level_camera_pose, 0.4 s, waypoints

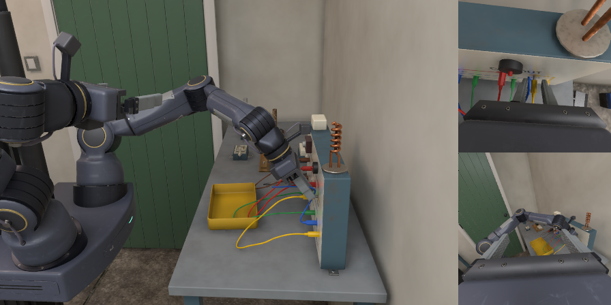R -189 139 681, 41 13 90, 90 12 -43, 110. L 182 456 884, 57 82 -6, -10 0 -99, 28. Base. Camera 625, -2 36 93, 100 5 0
R453535420541513590590512457110 L545614471557582494490500401028 B500500500

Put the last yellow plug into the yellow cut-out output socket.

L542608471557582494490500401042
